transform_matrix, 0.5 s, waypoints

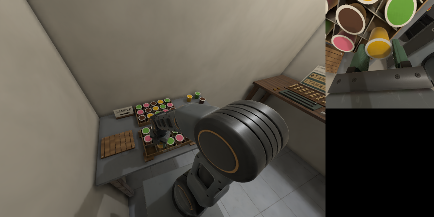R 319 58 96, 0 0 -100, -69 -73 0, 50. Camera 18 141 662, 68 -22 -70, -31 -95 0
matrix: 0.727 -0.687 0.004 0.319 -0.687 -0.727 -0.001 0.058 0.003 -0.002 -1.000 0.096; gripper: 0.050

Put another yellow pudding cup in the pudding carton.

matrix: 0.729 -0.684 0.004 0.320 -0.684 -0.729 -0.004 0.058 0.006 0.000 -1.000 0.059; gripper: 0.048
